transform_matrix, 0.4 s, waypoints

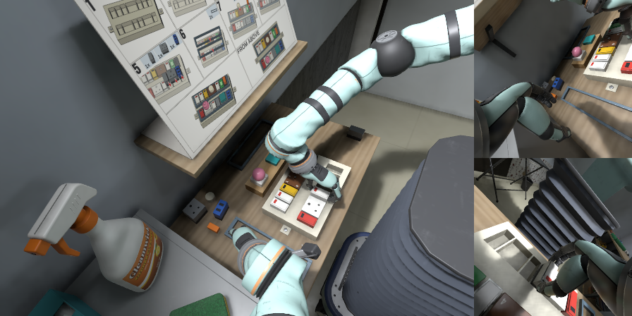R 343 55 63, 0 -2 -100, -100 -1 0, 40, tips 12 12 105, 17 64 105, 3 65 105. L 403 294 121, 0 0 -100, -94 34 0, 50, tips 13 -8 104, 17 -71 106, 4 -71 105. Base. Camera 269 408 671, 43 -44 -79, -82 -56 -14
right matrix: 0.012 -1.000 -0.003 0.343 -1.000 -0.012 -0.021 0.055 0.021 0.003 -1.000 0.063; gripper: 0.040; thumb: 0.012 0.012 0.105; index: 0.017 0.064 0.105; middle: 0.003 0.065 0.105
left matrix: -0.342 -0.940 0.000 0.403 -0.940 0.342 -0.001 0.294 0.001 0.000 -1.000 0.121; gripper: 0.050; thumb: 0.013 -0.008 0.104; index: 0.017 -0.071 0.106; middle: 0.004 -0.071 0.105
base: 0.000 0.000 0.000

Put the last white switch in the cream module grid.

right matrix: 0.013 -1.000 -0.005 0.343 -1.000 -0.013 -0.019 0.055 0.019 0.005 -1.000 0.060; gripper: 0.025; thumb: 0.015 0.045 0.093; index: 0.017 0.044 0.099; middle: 0.004 0.054 0.102
left matrix: -0.341 -0.940 -0.001 0.404 -0.940 0.341 0.002 0.294 -0.002 0.001 -1.000 0.122; gripper: 0.051; index: 0.017 -0.070 0.106
base: 0.000 -0.001 0.000
